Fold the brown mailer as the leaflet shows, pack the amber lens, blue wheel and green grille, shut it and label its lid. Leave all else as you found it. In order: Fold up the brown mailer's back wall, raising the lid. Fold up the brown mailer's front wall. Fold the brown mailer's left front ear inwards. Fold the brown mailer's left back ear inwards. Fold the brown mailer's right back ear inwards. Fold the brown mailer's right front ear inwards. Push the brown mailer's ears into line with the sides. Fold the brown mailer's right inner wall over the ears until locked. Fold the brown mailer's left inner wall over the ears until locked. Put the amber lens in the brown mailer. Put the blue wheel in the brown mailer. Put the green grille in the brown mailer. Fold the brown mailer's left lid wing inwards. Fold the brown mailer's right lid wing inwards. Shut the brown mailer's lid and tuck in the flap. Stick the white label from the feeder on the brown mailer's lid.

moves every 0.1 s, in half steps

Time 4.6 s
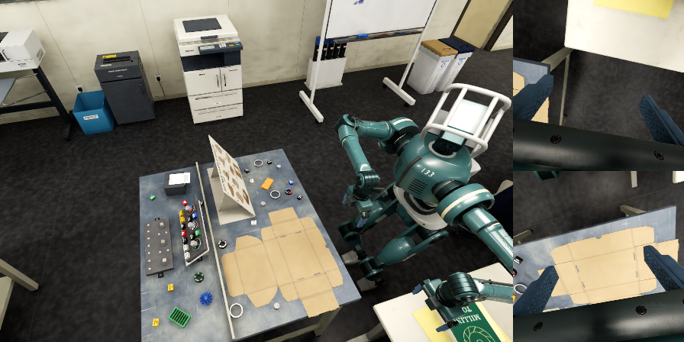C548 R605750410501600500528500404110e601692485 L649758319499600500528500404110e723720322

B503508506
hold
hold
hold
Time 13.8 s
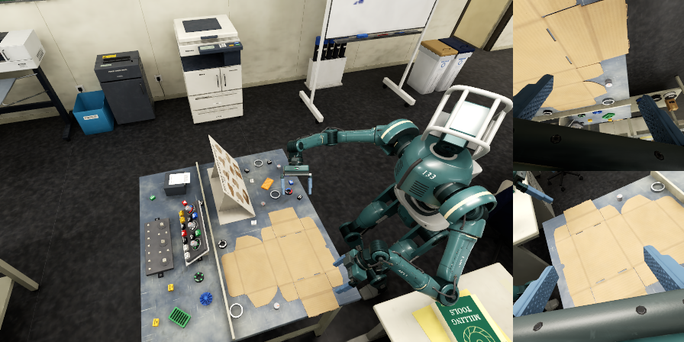C548 R550755440504562421400500495110e602745531 L581776357445583489484477404110e676767340

L452472565494514513500e455492519
L465476551494510510500e465492516
L474482538495508507500e474494511
L485488525498506504500e483496507
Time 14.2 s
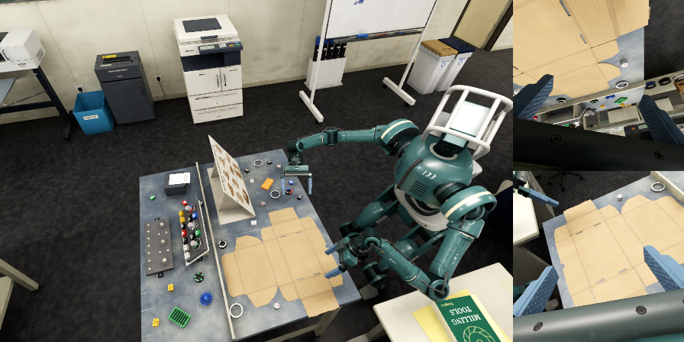C548 R550755440504562421400500495110e602745531 L574772367439578490479471407110e668765343

hold
hold
hold
hold
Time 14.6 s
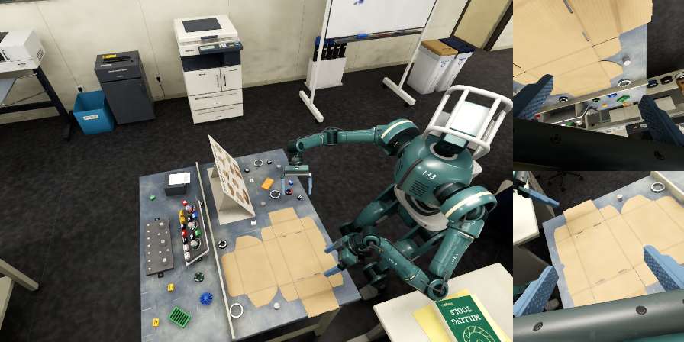C548 R550755440504562421400500495110e602745531 L574771368439578491478472407110e667765344

R500500500500500500460 L487520517503500494500
R500500500500500500460 L473542534505500485500
R498500501500500500460 L461562548506500478500
R500500500500500500460 L454572557507500475500
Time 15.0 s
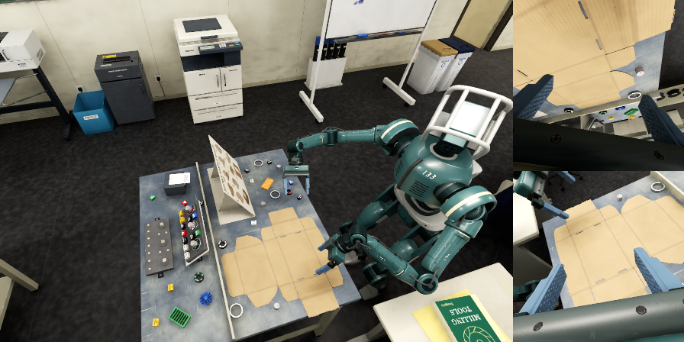C548 R550755440504562421400500495083e602745531 L568781375448585494475478406110e661765350

R500500500500500500460 L453578562507502473500
R500500500500500500460 L451578563509502472500
R500500500500500500460 L450578561509500472500
R500500500500500500460 L451576559508500474500
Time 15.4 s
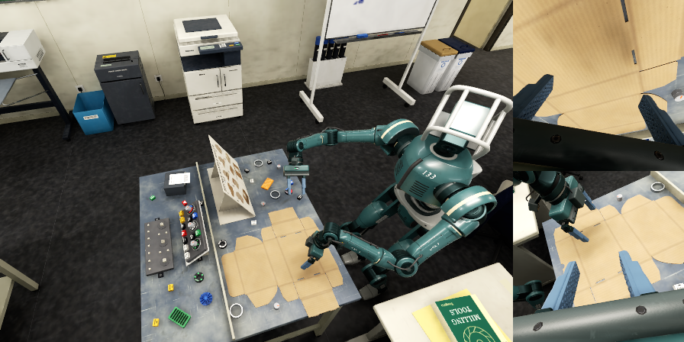C548 R550755440504562421400500495047e602745531 L557798388467594500471490405110e647763364

R500500500500500500460 L458566552508502477500
R500500500499500498460 L465556543507502480500
R500500500499500498466 L468550537504500484500
R500500500500500500500 L476550530505500488500
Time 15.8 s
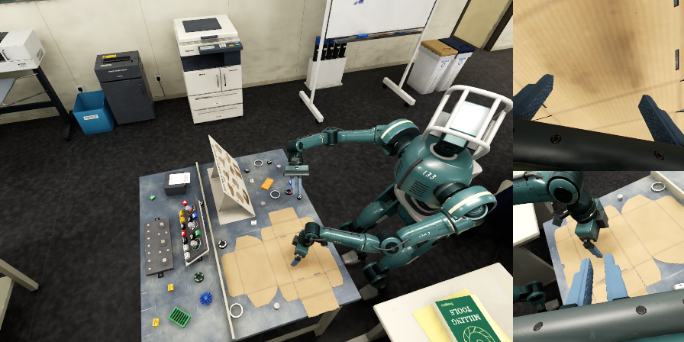C548 R550755440504561421400500495011e602745531 L549810397481598504470498405110e635754381

L484550521503500494500
L493544508
L498534501
L499520498500500500500
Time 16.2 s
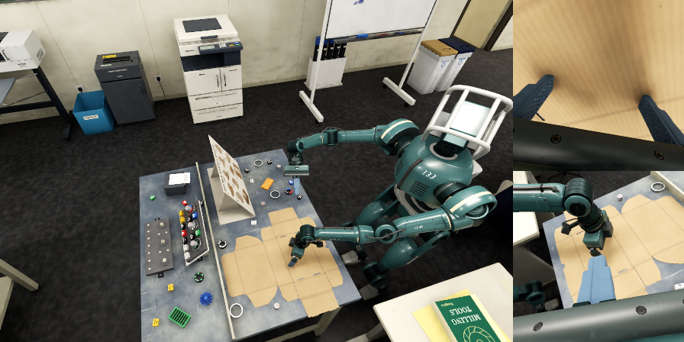C548 R551755440504562421400500495000e602745531 L548817399483598505470500405110e631747391

L501512497
hold
hold
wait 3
R496502500
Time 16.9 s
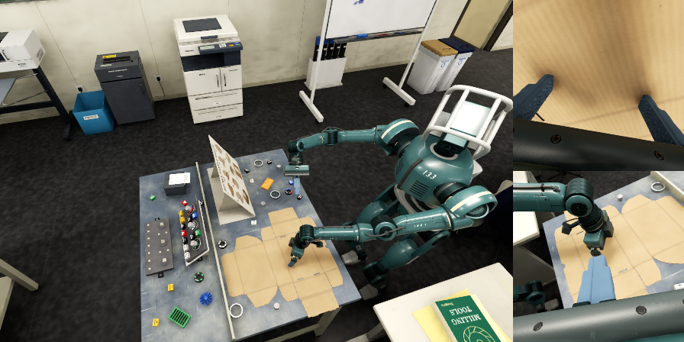C548 R551755440504562421400500495000e602745531 L548817399483598505469500405110e630745393

hold
hold
hold
R500508500 L511516503
R502514499500502500500 L524520509
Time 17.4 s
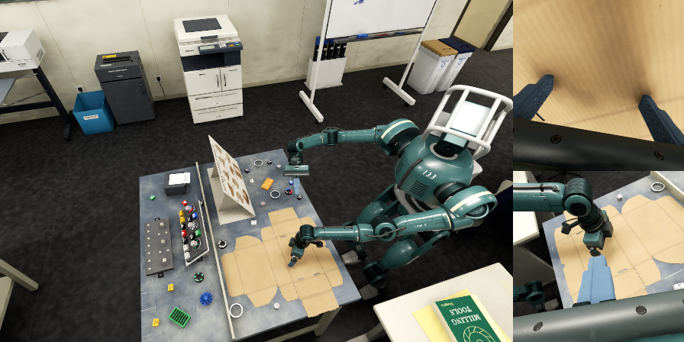C548 R550755440504562421400500495000e602745531 L548817399482598505469500405110e631747391

R502512499 L540520516
L553520520
R498502501 L565520520500502496500
L573520522
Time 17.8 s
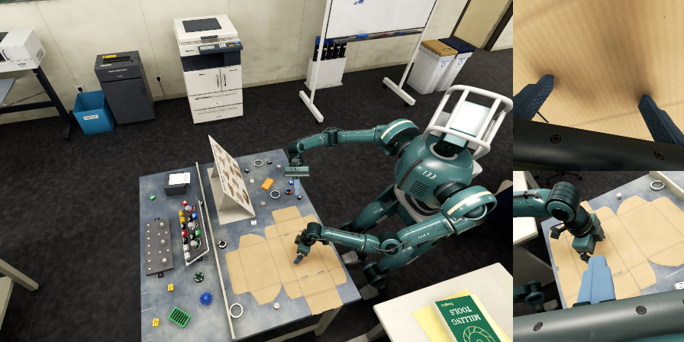C548 R551757440503562421400500496000e602746531 L556817403481598506469500405110e640762382

L586520524
L594520526e561556465
L598520526
L597520524
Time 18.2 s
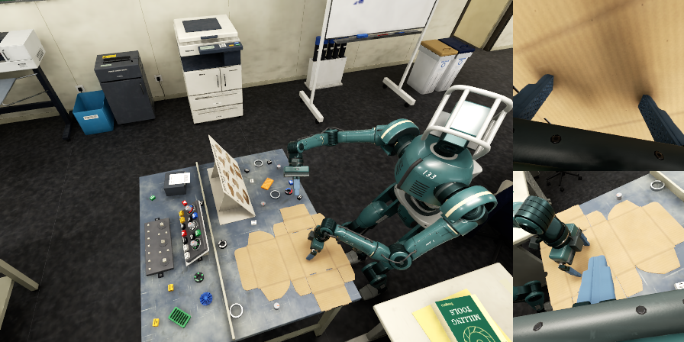C548 R551757440503562421400500496000e602746531 L573817408481598506469500405110e651773375

L592520523
L581518520
L572518516499498494500
L561518513
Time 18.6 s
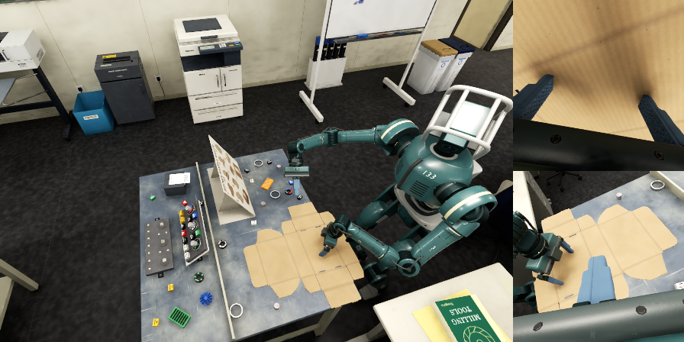C548 R551757440503562421400500496000e602746531 L587817412481598506469500405110e661780371

L550518510
L540518509
L529518506
hold
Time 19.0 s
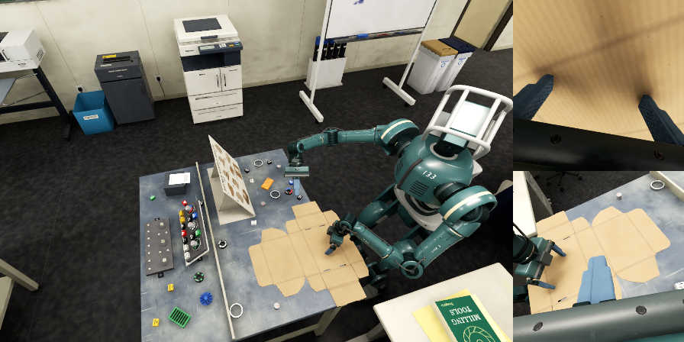C548 R551757440503562421400500496000e602746531 L594817414481598506470500405110e665782371

hold
hold
L506516499498500504500
L502514496494500513500
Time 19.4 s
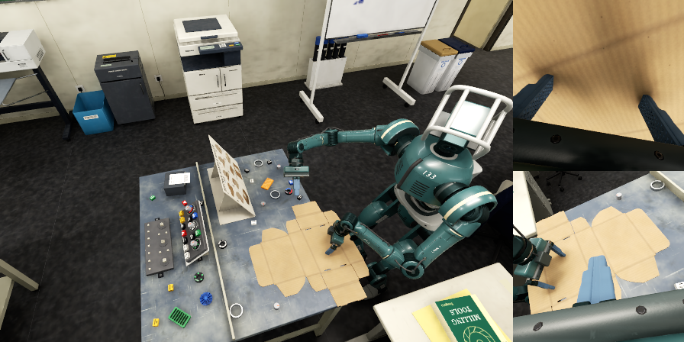C548 R551757440503562421400500496000e602746531 L594817414478598505470498405110e665782370

L502512496490500522500
L500512496488500528500
L500512496489500532500
R495502499 L500512496486500536500
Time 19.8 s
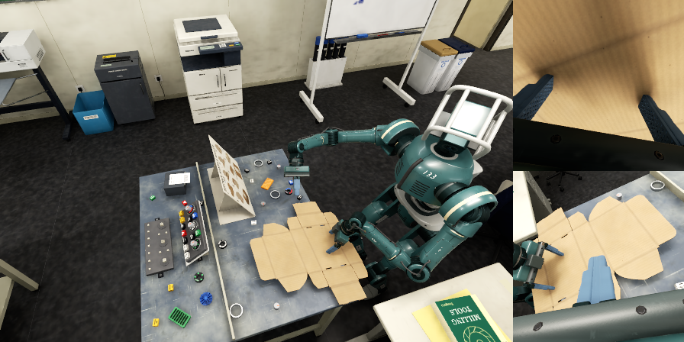C548 R551756440503562421400500496000e602746531 L594816414458591500471486405110e671784368

R472506491 L500510496484498537500
R447510480 L497512495484498540500
R422514469 L497512495485498539500
R409514463 L494512494485498539500
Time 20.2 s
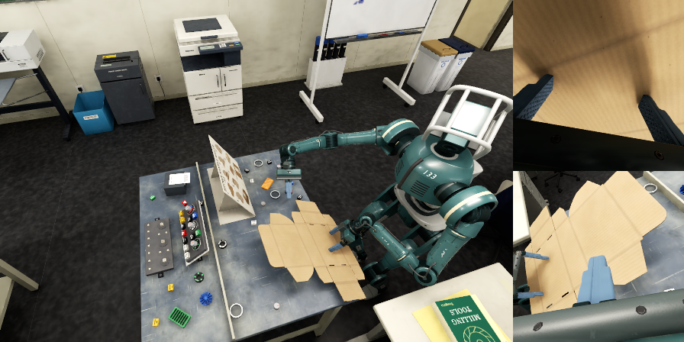C548 R539758436503561421400500496000e598743522 L595815415435576492477470407110e680786365

R419514464 L493514492488498530500
R438512469 L492514493491498524500
R447510473 L491514492490498519500
R454508464 L491514492491496521500e511504498
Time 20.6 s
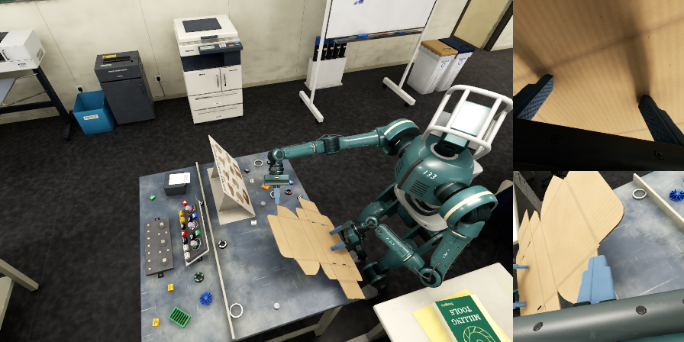C548 R527760429503561421400500496000e594735503 L596814415423563489483462409110e686788364

R475504438 L491514492489496525500
R497502416502502499500 L489512493488496528500
R508500422 L489512493490496527500
R509502444 L486512492491498521500
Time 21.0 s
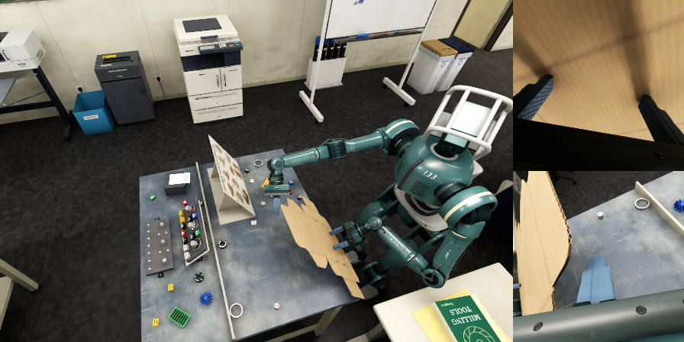C548 R527759414503562421400500496000e595726485 L597813415413547486490455411110e690789364

R503504473 L486514492494498513500
hold
hold
hold
hold
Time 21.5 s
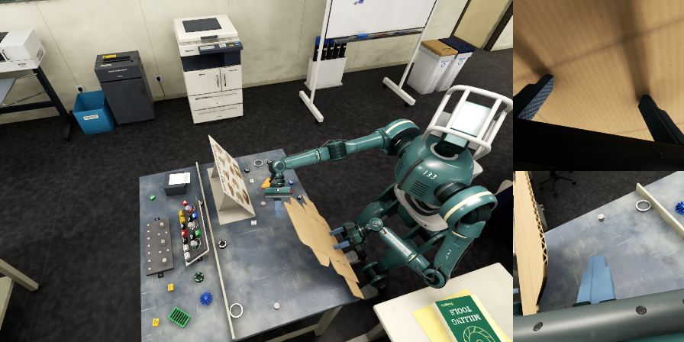C548 R528759412503562421400500496000e595726483 L597813415411544485492454412110e691789364

R506488503498498501500 L483516491499498498500
R520474507498496501500 L482516489501498497500
R528470512499494503500e493528567 L482516489501500497500
R528472509499494503500 L482516489502500496500
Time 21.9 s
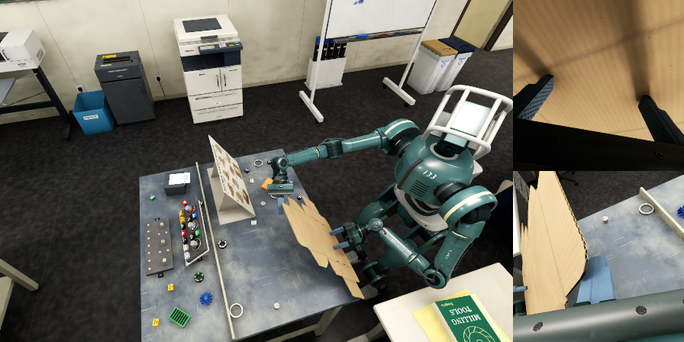C548 R532754413504561421400498494000e594731493 L597813415412545488489455411110e691788363

R527478507500490504500 L482518489505502493500
R528482509499488505500 L483518491510504490500
R533484509498486508500 L483520491512506488500
R539488512498484508500 L483520491514506487500
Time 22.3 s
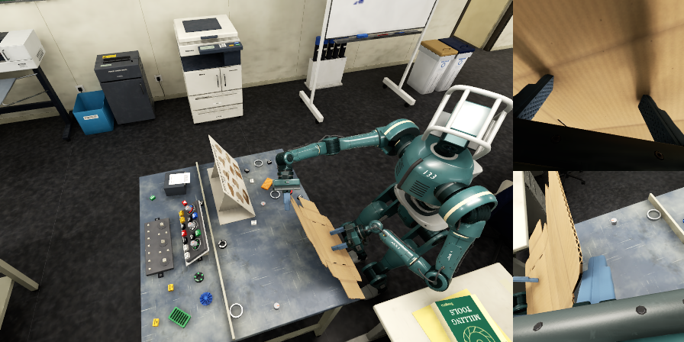C548 R539750415507561421401493486000e594734501 L596814415414552495482463409110e690786359

R549494513498482508500 L486520492515508486500
R558500517498482508500 L486522492519508484500
R565506520498482508500 L489522493519506484500
R571512523497482511500 L489522493519504484500
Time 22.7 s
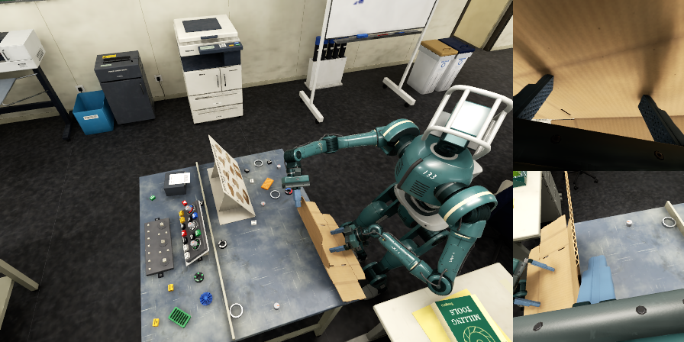C548 R551749419512561421404486474000e595740511 L595814415420559507474476406110e689783354

R579520524497482511500 L492522493519504484500
R584528525497480511500e524532560 L493522495517502485500
R586534524499480510500 L495522496515502486500
R586538524499480510500 L495520496515502486500
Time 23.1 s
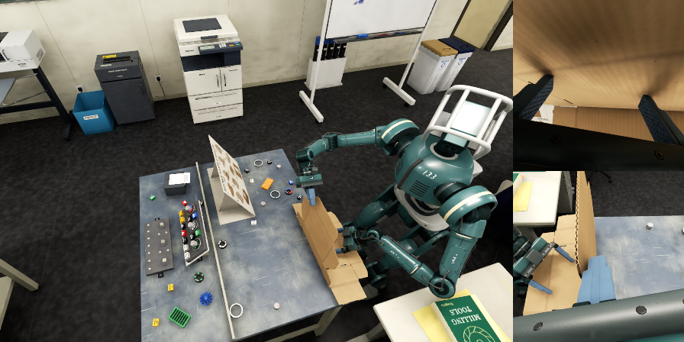C548 R569754424517560422410477462000e600747524 L595815414425564518470491405110e688780350

R583540523497480511500 L498520497513500490500
R579540524497480511500 L498518497509498492500
R576536523499482510500
R573534522499482510500
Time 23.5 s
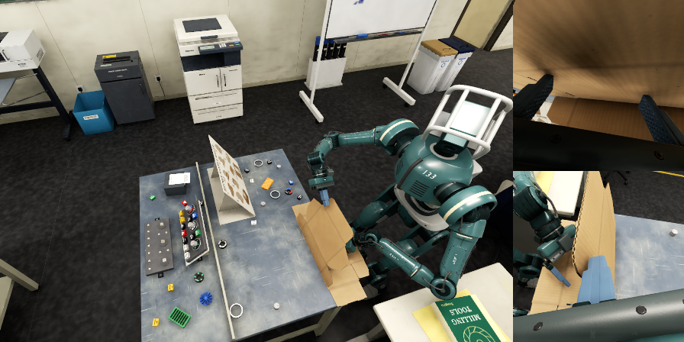C548 R586761430523561424418470451000e607753534 L594816414428565523469500405110e687779349

R567536519498484508500
R559538519500484507500
R551538516500486507500
R545536513500486507500
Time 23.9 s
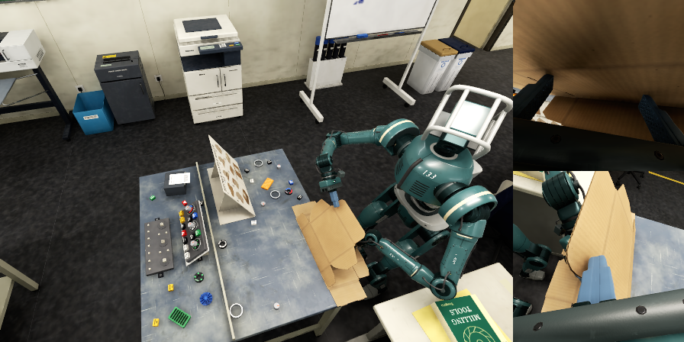C548 R599769434527561426426464443000e613757540 L594816414428565523469499405110e687779349

R539534512499488505500
R528528509500492504500
R515516505499496503500
hold
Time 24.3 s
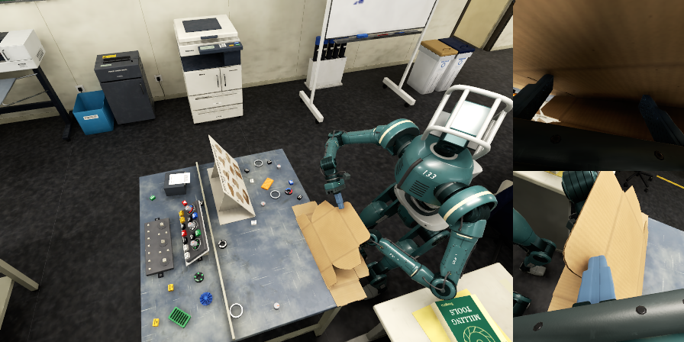C548 R606774436529562427431460439000e616759543 L594816414428565523469499405110e687779349

hold
hold
R477484492
R451466487
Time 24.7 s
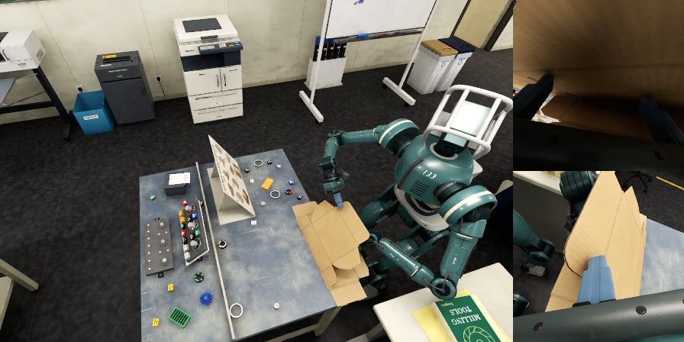C548 R603772435529561427431460439000e615758543 L594816414428565523469499405110e687779349

R426452485
R414448492502500499500
R408456517
R412470540504504500500
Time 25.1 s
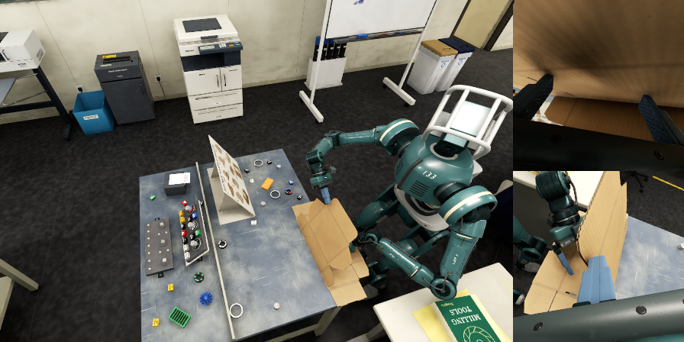C548 R585762436530562427431461439000e608753535 L594816414427565523469499405110e687779349

R438498541513512499500
R466520522523520496500 L508514498
R490536503529524495500 L522496494
R503540494529524495500 L541476490501500495460
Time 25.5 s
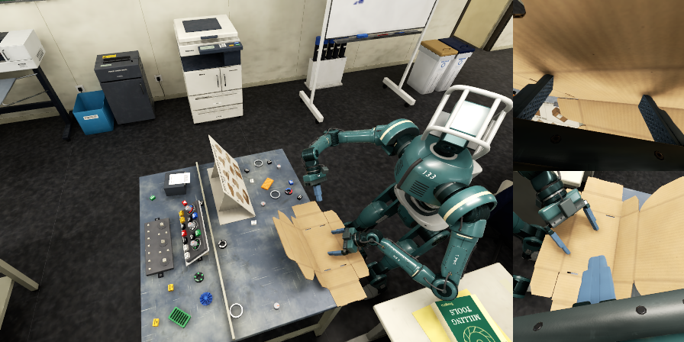C548 R579767440522573435422474444000e606749535 L597815413429566523470500405110e688779348

R512542488529524495500 L562456483510498497460
R515542489529526495500 L578454475519496496460e563464445
R515542486530526496500e486490480 L583470468526494497460e579454440
R514546485530524496500 L581488464532492495460
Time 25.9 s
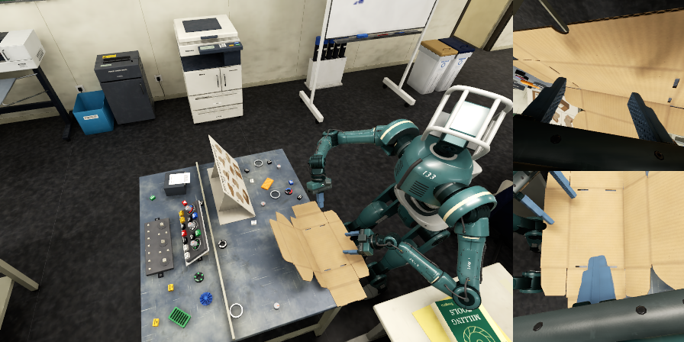C548 R582775437514585449412488455000e604748532 L612807408429564530473514405075e700772338

R512550481530522496500 L578496464536490495460
R513558479532522495500 L573498467536490495460
R513570471532522500500 L561502474534488492460
R515582466533518501500 L548508484532486488460
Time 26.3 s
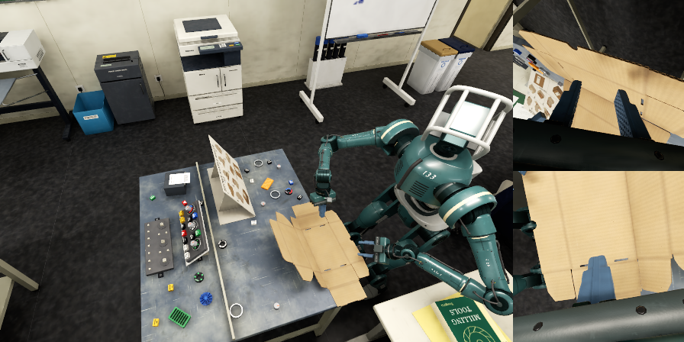C548 R585789432509595469405498467000e601749522 L627807402430559540482540410039e718760330

R515590459530512503500 L536514491531484486460
R512594454526506506500 L528516493529482486465
R511594455525502507500 L521518497528480484500
R508590458520500507500e509518423 L516520500527480482500
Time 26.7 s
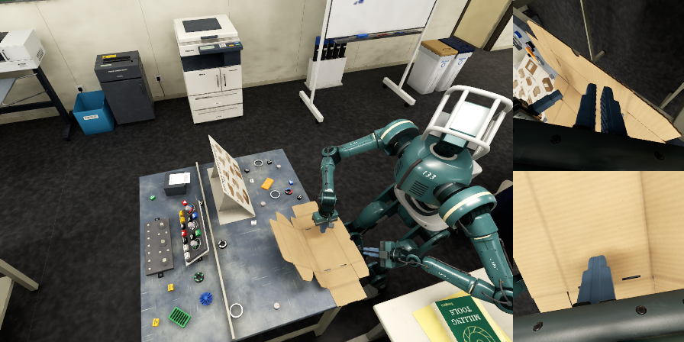C548 R587808423505599488404501471000e601754505 L633811401430557543499559420003e725757331

R506574471512500505500 L514520504526482480500
R502558487506500503500 L512520505526482480500
R501544497 L512520505526480480500
R500536500 L511522503526480480500
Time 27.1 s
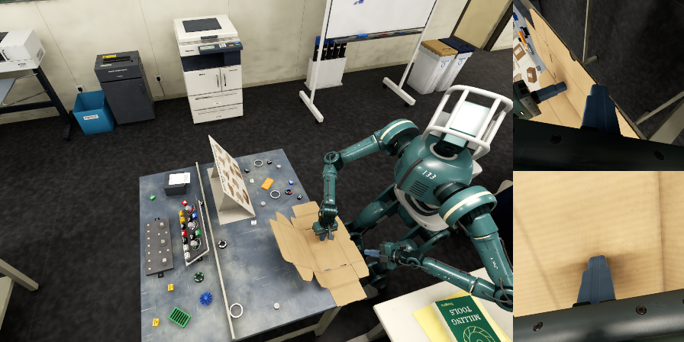C548 R588819420502600492404500471000e603757497 L635815402432559545519572433000e728759333

R499526498 L503532505525482483500
L494542506523484484500
R500526500 L485546506515490489500
L479542508506496494500
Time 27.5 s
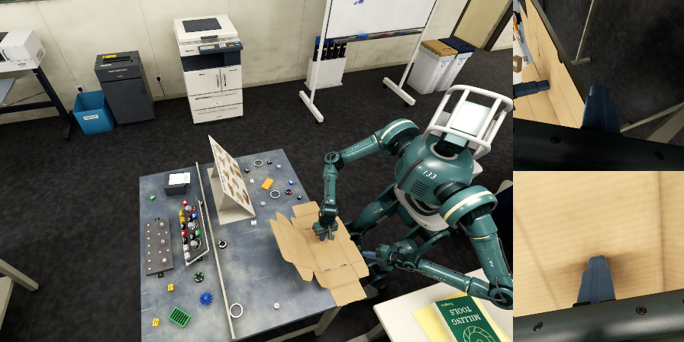C548 R588819420502600493404500471000e603758497 L634823403433558546531578446000e728763336

L484526505
hold
hold
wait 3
L496502498
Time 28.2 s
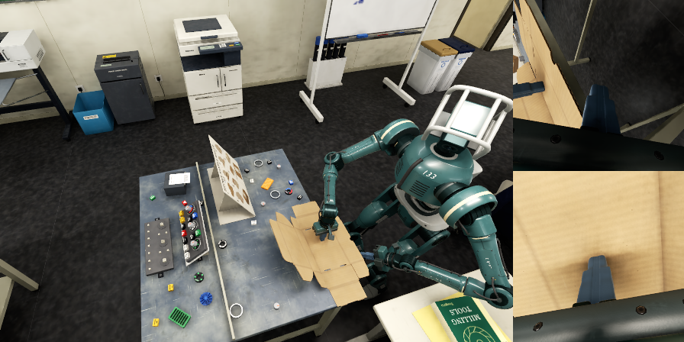C548 R588819420502600493404500471000e603758497 L633825404433559546532578446000e726766338

hold
hold
hold
L484508500
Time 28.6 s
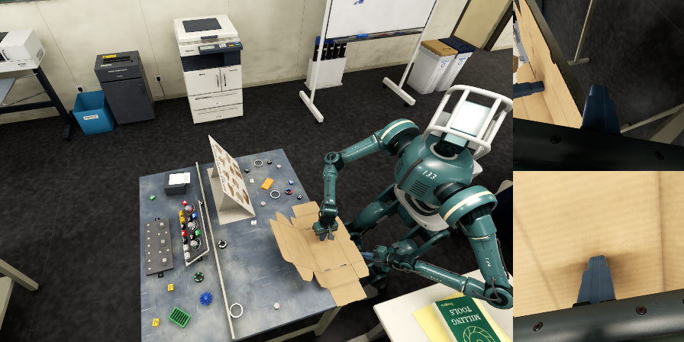C548 R588819420502600493404500471000e603758497 L632825403434559546532578446000e726766337

L472514500
L463512501
L466504501
L471486498
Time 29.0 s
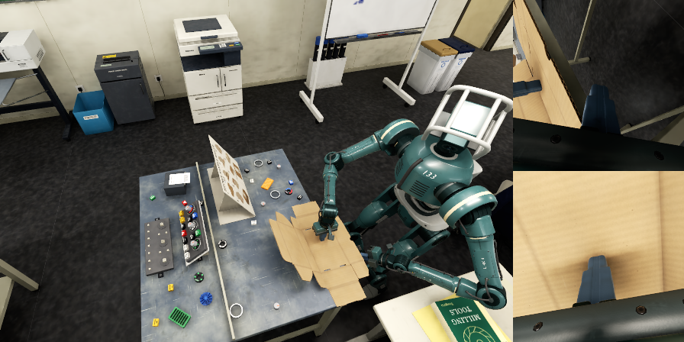C548 R588819420502600493404500471000e603758497 L626827404434559546532578446000e721769338

L480470498
L487466498502498496500
L497470502506496490500
L499466503509494488500
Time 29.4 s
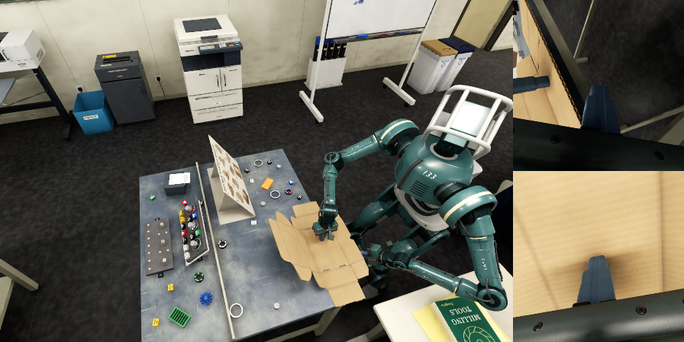C548 R587819419502600492404499471000e603758497 L625821404436561546537578449000e719767336

L498460501510492485500e490482483
L494456497512490484500
L488456495512490481500
L481456495512490481500
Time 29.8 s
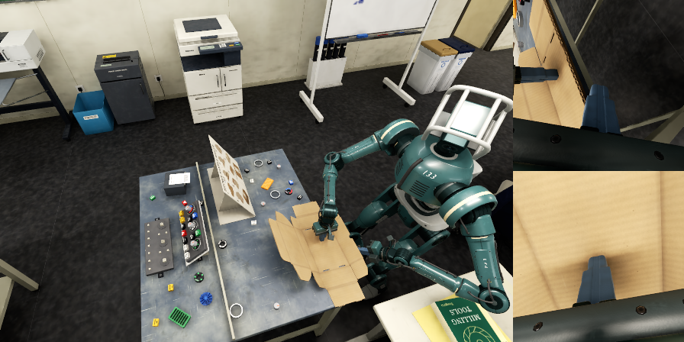C548 R587819419502600492404499471000e603758497 L624812403440565547550576458000e717764333

L474456492514490480500
L466460490514488480500
L461466488513488479500
R504526502 L457474486513490479500
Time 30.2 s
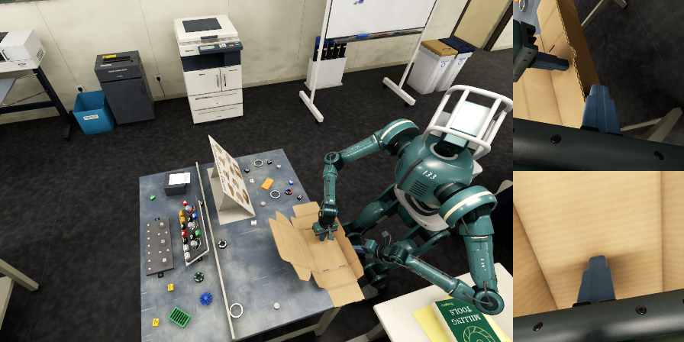C548 R587819419501600492404499471000e603758497 L617805401447569549564571470000e709764332

L453480486514490480500
L452490484513488483500
L453498486513488483500
L457506486512490484500
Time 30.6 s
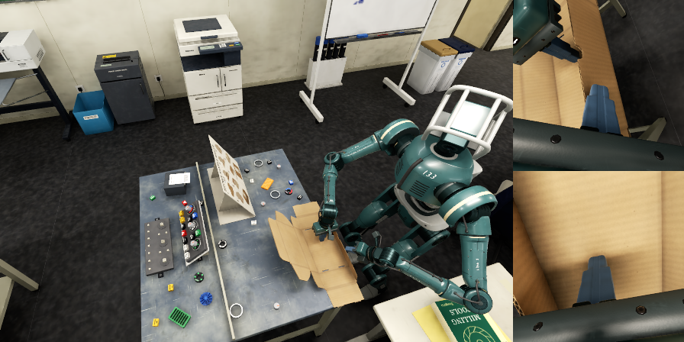C548 R587819419501600492404499471000e603758497 L608803399453571552575563482000e701765333

L460512486510490485500
L465516488508492486500
L474516487506492487500
L501506490508490486500
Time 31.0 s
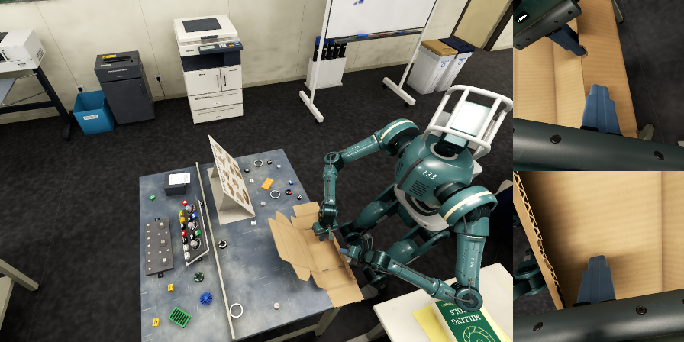C548 R587819419501600492404499471000e603758497 L603804397457572555582556490000e694767335

L530498492508488482500
L564502495513484474500
L584510493516482468540
L589516485519482466500
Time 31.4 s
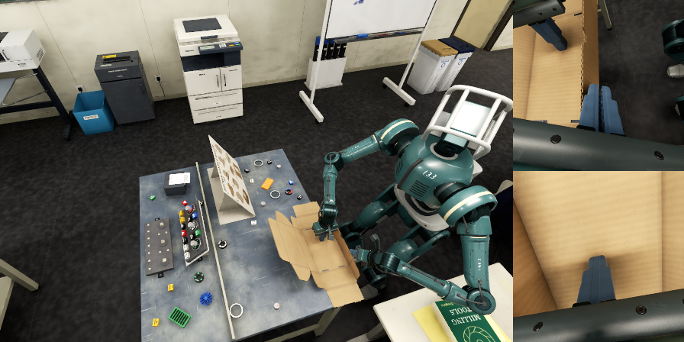C548 R587819419501600492404499471000e603758497 L617804396465574558591540505007e702764332

L583518475522484466500
L574516464525484467500
L560510460526486469500
L544506465521490476500
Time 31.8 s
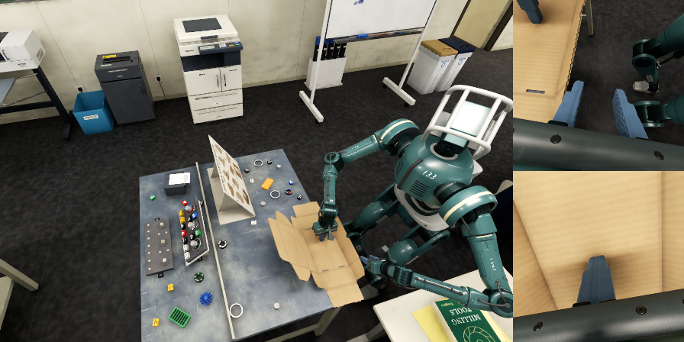C548 R587819419501600492404499471000e603758497 L631806389474569567596517520040e714755327

L529502474516494484500
L513502486508496491500
L504502495
hold
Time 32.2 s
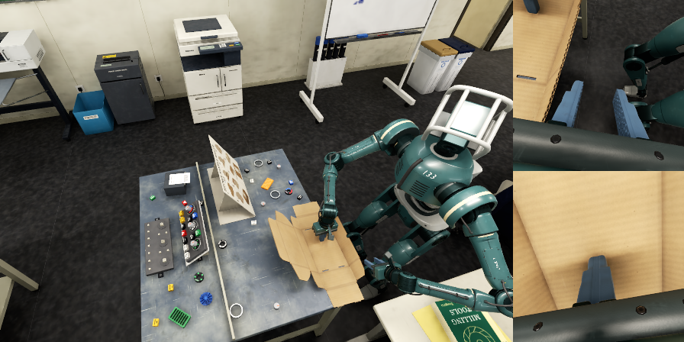C548 R587819419501600492404499471000e603758497 L634806387476567570597510523040e717751326

hold
L497502499
hold
L497504499
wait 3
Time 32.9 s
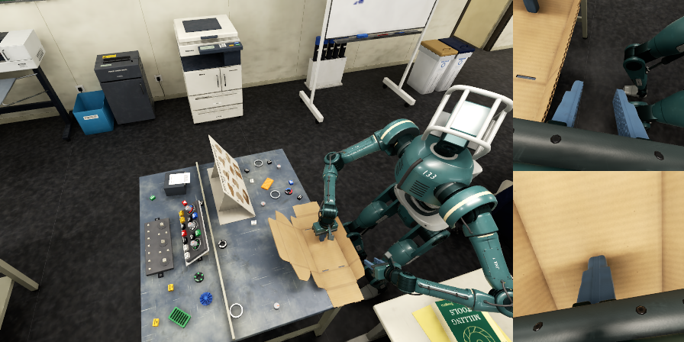C548 R587819419501600492404499471000e603758497 L634807387476567570597510523040e717752326

L505512488511500496520
L510520473524500493540
L499522463530498492500
L482514462528498493500
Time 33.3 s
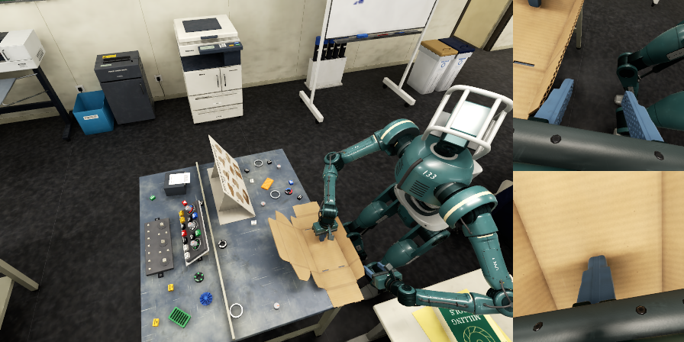C548 R587819419501600492404499471000e603758497 L635810381478556580597502525068e718754327

L463502468521500497500
L449494476512500500500
L443490485508500502500
L443488494508500502500
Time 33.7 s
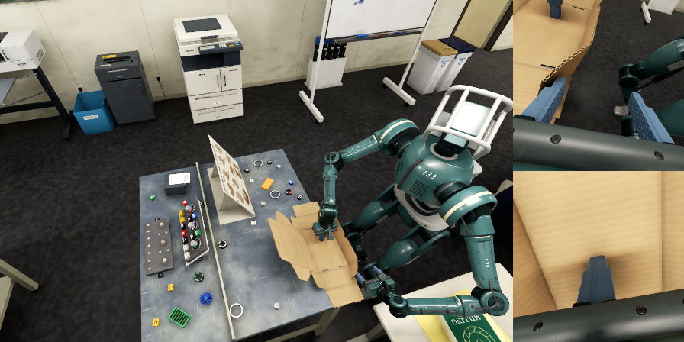C548 R587819419501600492404499471000e603758497 L625808377478548585597500525080e710761330

L451488515507500500500
L461490537505500501500e468516509
L474494555504500502500
L486496559503500501500
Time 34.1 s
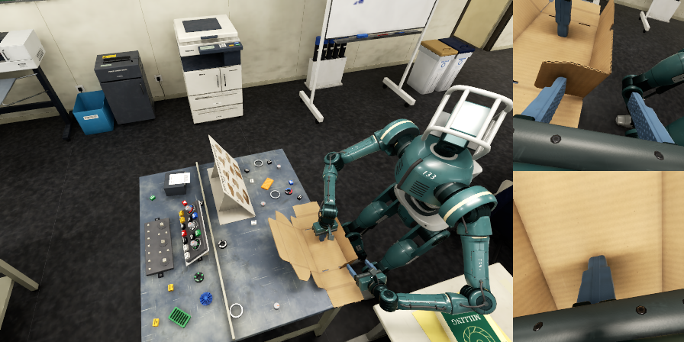C548 R587819419501600492404499471000e603758497 L618806385478544587597500525080e704765333

L490494559504500500500
L491492552503500501460
L489494532503500501460
L485498511500500500460
